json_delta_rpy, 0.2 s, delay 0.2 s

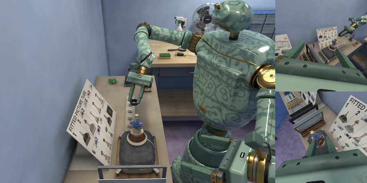R 538 -30 1090, 51 50 -70, 71 -70 2, 32. L 533 393 1210, 49 -81 -31, -87 -50 -7, 110. Base. Camera 798 645 1620, -32 -77 -56, -92 38 -1

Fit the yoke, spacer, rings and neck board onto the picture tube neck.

{"right": {"position": {"x": 3.8, "y": 16.6, "z": -11.7}, "grip": 0.20}}
